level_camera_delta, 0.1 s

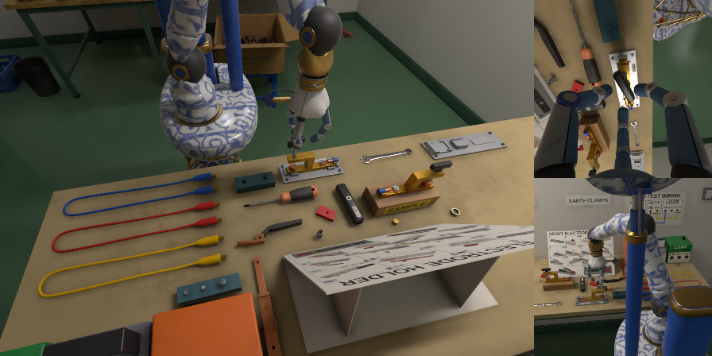R 94 440 479, 0 100 0, 44 0 90, 37, tips 0 -26 147, 23 13 147, -23 14 146. Base. Camera 583, 1 78 62, 100 -1 0

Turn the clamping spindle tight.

R499508498500523500500t500500500i500500500m500500500 B500500500
